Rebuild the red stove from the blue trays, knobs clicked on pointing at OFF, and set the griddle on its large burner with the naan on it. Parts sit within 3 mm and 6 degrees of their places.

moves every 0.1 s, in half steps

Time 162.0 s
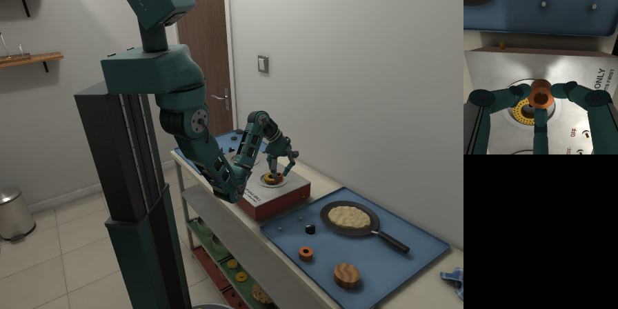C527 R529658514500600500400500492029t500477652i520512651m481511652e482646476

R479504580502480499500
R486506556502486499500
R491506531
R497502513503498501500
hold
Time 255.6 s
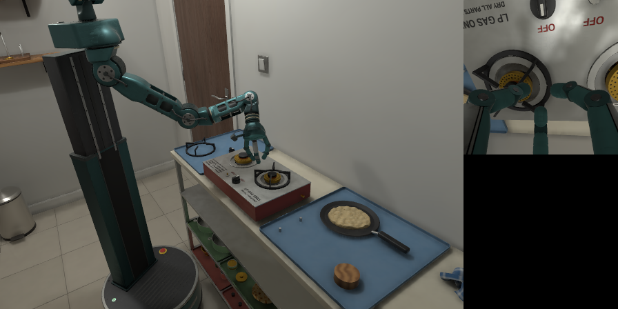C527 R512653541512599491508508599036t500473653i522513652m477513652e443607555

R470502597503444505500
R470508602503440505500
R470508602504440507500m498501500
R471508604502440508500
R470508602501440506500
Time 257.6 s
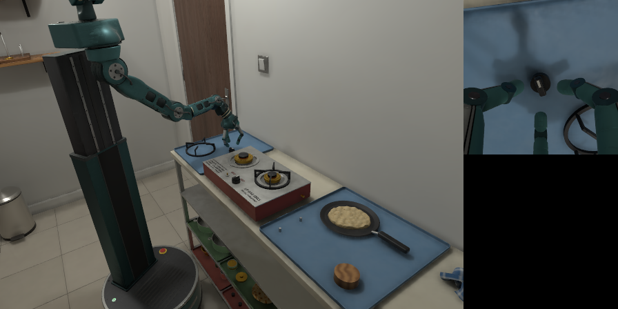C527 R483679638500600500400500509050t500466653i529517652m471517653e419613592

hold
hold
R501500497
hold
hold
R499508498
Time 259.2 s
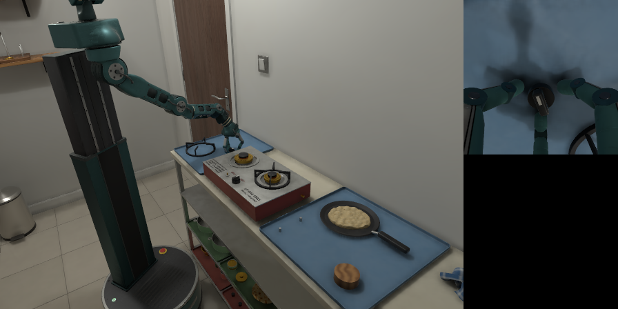C527 R483691638500600500400500509050t500466653i529517652m471517653e423607596

Rt500504500i498499500m503499500
Rt500506500i496498500m504497500
Rt500506500
Rt500506500i496498500m504497500
Rt500506500i496498500m504497500
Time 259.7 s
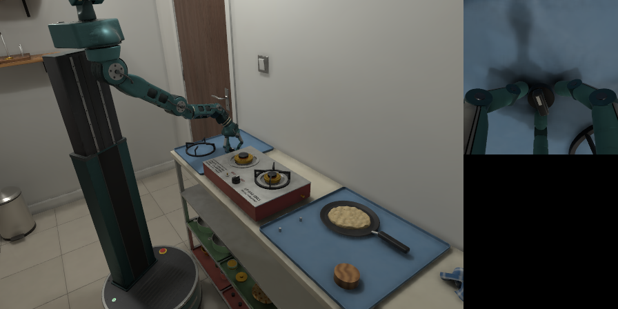C527 R483691638500600500400500509039t500473653i525514652m475514653e423607595

Rt500506500i496498500m504497500
Rt500506500i496498500m505497500
Rt500501499i496498500m501500499
Rt500508496i491495496m510494495
Rt500522488i474485484m527484483
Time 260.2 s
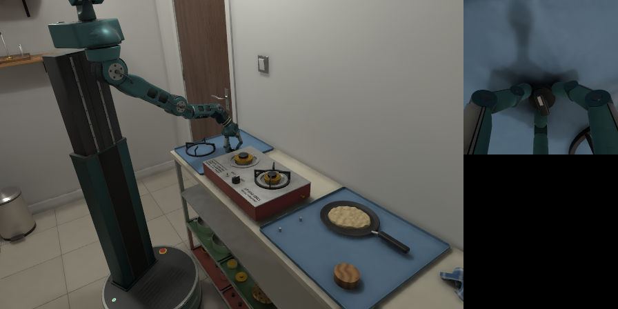C527 R483690638500600500400500509031t500478653i522512653m479512652e423607595

Rt500534479i462478469m539477469
Rt500536476i459477465m541476465
Rt500535477i460477467
hold
hold
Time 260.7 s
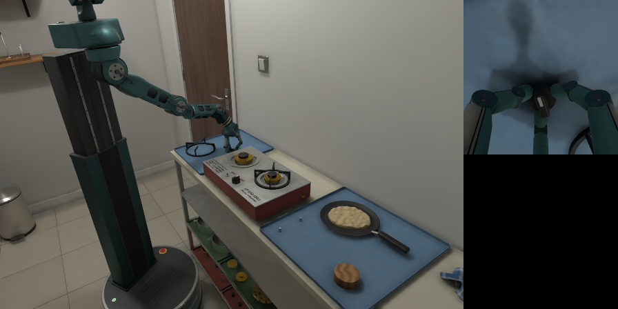C527 R483691638500600500400500509027t500480651i520512651m480511651e423607595

R500492500m541477466
R501484497502502499500
R499474489503512496500
R496464479506526495500
R496462469513542489500
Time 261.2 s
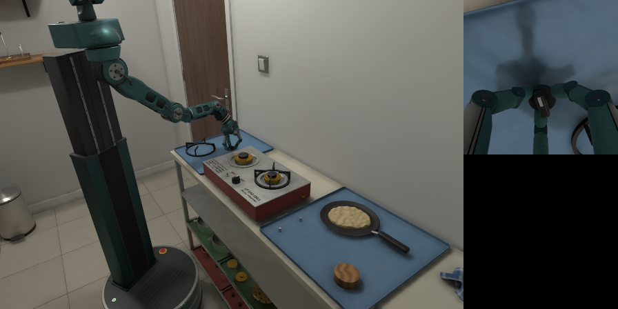C527 R483684635503600504402503522027t500480651i520512651m480511651e419614591

R496466460517554485500
R496468455520560486500
R497468453521562488500
R497470454523562488500
R497472454523562488500
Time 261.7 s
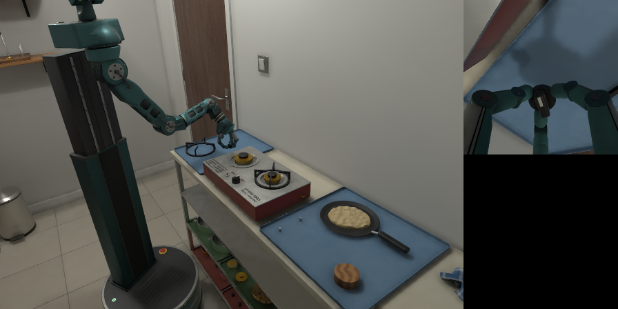C527 R482676623522596517429504571027t500480651i520512651m480511651e411625581

R496472455526562489500
R496470455529560490500
R496470455530558492500
R497470454532558493500
R497472454535558494500
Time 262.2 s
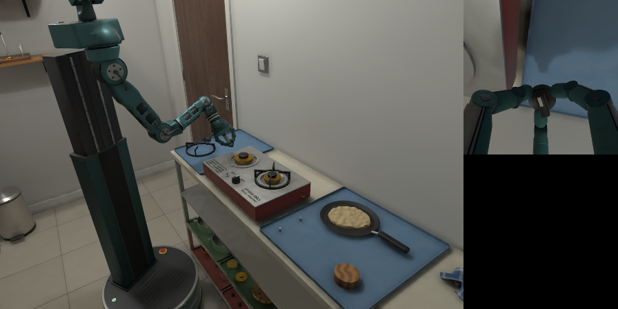C527 R482667612541588525476483596027t500480651i520512651m480511651e406630573

R496474455536558496500
R496480455538556495500
R496484455539554494500
R496488455542552495500
R497490454543552496500
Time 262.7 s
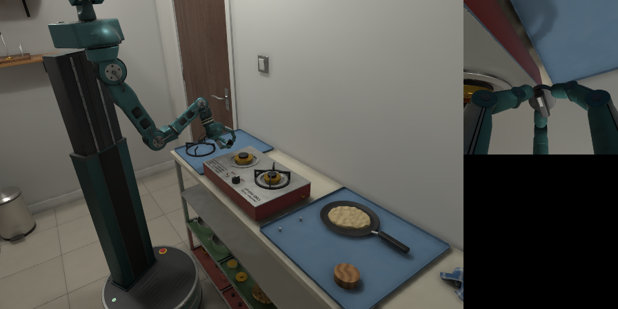C527 R481663600559575530522449583027t500480651i520512651m480511651e400634564

R497494454544550498500
R497494454544550498500
R497494453546550502500
R497492453547550504500
R497494453546550508500
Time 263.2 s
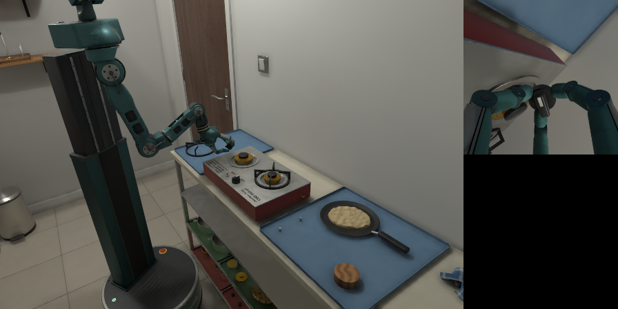C527 R481660587572564528552424538027t500480651i520512651m480511651e394638555

R499496453546548511500
R499498453545548513500
R499500453543548514500
R497502454542550517500
R497502454541550520500
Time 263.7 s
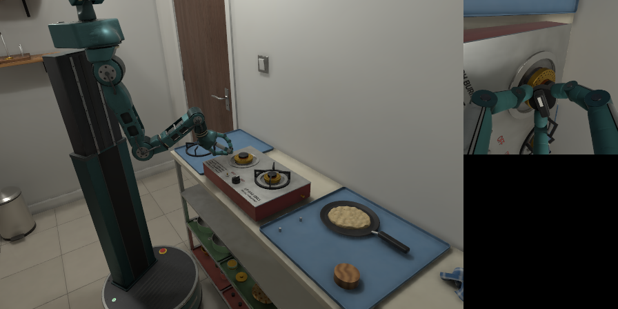C527 R480660575574564520567429480027t500480651i520512651m480511651e390639550

R497500454538550523500
R499502453538550526500
R500502455538550526500
R501502457535552525500
R499502458531554527500
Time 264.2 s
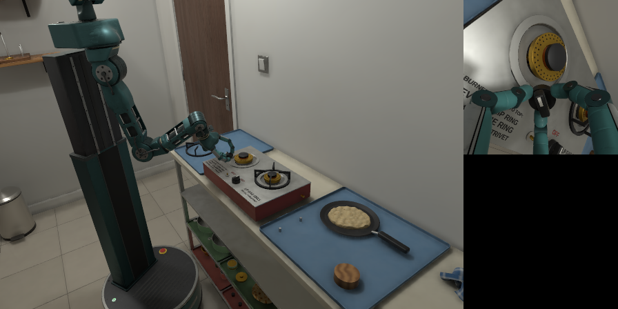C527 R480661563565575510558460430027t500480651i520512651m480511651e393638547

R499502458529554528500
R500500460527552531500
R501500462524552535500
R501502462521552537500t500533478i460477466
R502502463517554538500
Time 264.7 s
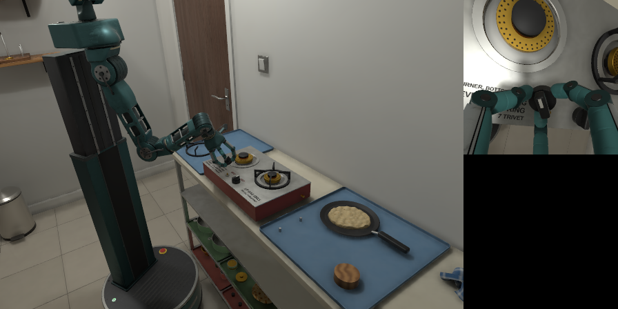C527 R479662552542591503524492403027t500480651i520512651m480512651e400636544

R502502463513554540500
R503502465513552540500
R502504468511550539500
R501506470507546537500
R502506477504534530500
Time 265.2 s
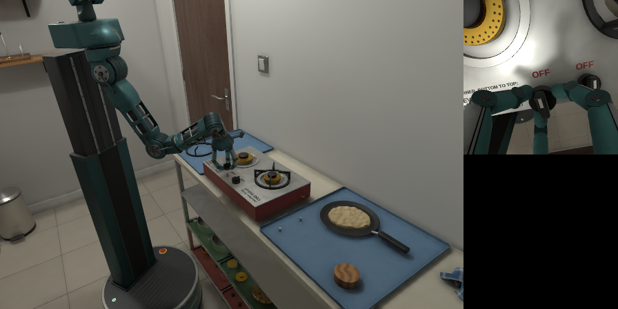C527 R479663543508600500480502402027t500480651i520512651m480512651e411632540

R501506484503522519500
R499504494500512509500
R499500498
hold
hold
R500502500
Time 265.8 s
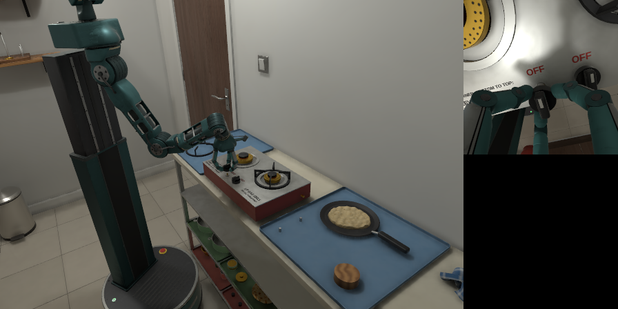C527 R479664542501600500473501404027t500480651i520512651m480512651e413631539

R500504500502498499500
R500506500502496499500
R500508500500496500500
R500510500500496500500
R501510502500496500500
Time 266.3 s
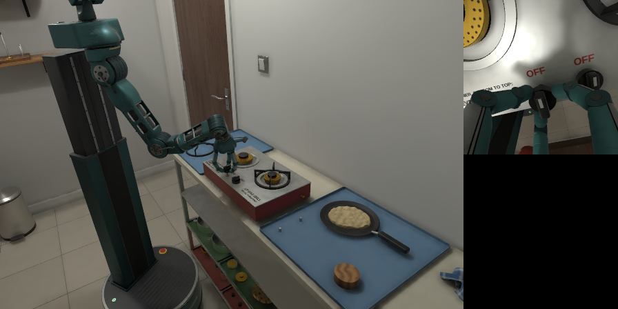C527 R479666542502600501476501403027t500480651i520512651m480512651e413631539

R500512500
R500514500
R500516500
R500514500
R500512500
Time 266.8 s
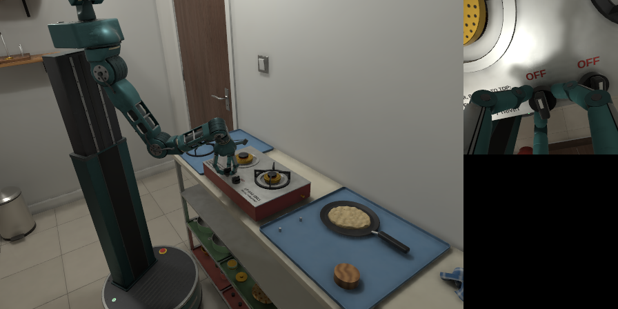C527 R479669542502600501477501403027t500481651i520512651m480512651e413631539

R502512499
Rt500533479i459478465m541477466
hold
R502500499
hold
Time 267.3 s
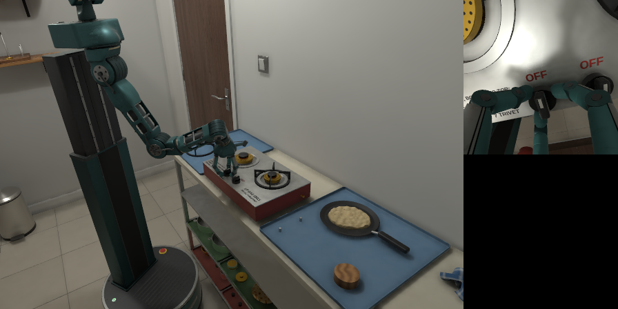C527 R478670542502600501476501403027t500480651i520512651m480512651e412631539

hold
R504506498i459478466m541477466
R504512498i459478466m541477466
R502520499i459478465m541477466
R502528499i459478466
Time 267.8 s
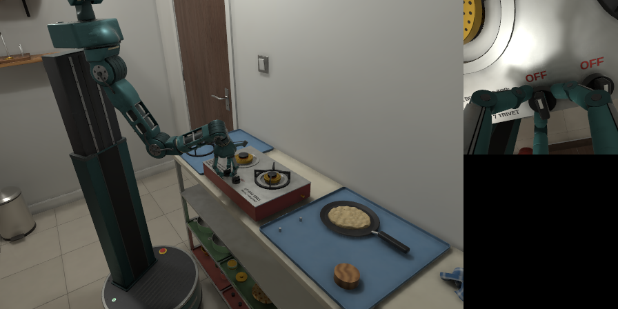C527 R479670542502600501477501403027t500481651i520512651m480512651e412631539

R504532498t500534478i460477467
R504536498
R504538498
R504536498
R504526498
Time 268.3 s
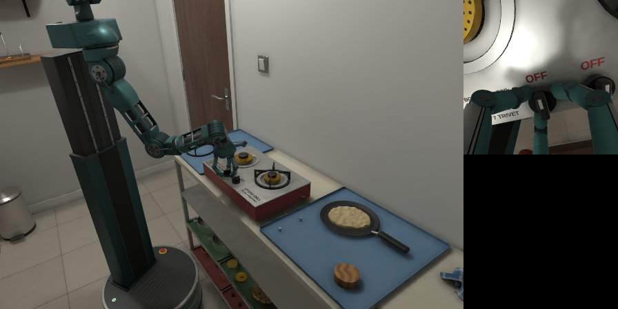C527 R478671542503600501477502403027t500481651i520512650m480512650e412631539

R504514498
R504504498
R504494498
R504494498
hold
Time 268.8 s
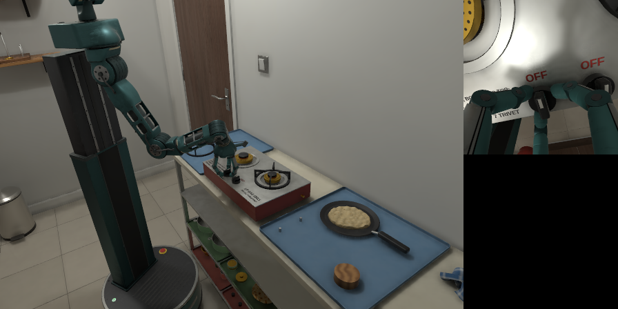C527 R478671542501600501476501403027t500481651i520512651m480512651e412632539

hold
Rt500519491i477487487m524486487
Rt500501500i499500500m501500500
Rt500499500i501500500m499500500
Rt500499499
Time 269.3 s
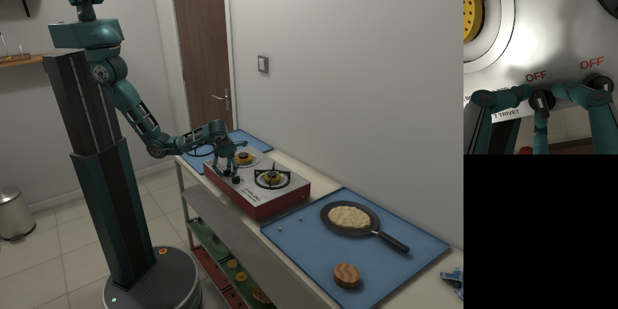C527 R479670542501600501476501403032t500478652i522513652m478513652e412631539

Rt500499499i501500499m500500499
Rt500498499i502501499m499500499
Ri502501500m499501499
Ri501500500
hold
hold
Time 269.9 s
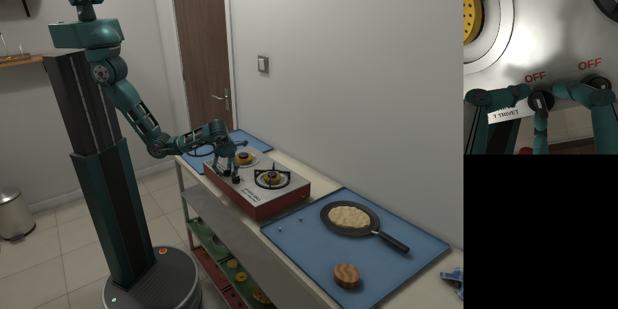C527 R479670542502600501476501403036t500476651i523513651m475514651e412631539

R499492503
R500480504
R500464518
R499454538t500498502i501500502m498501502
R496460564t500500501i499499500m502499500
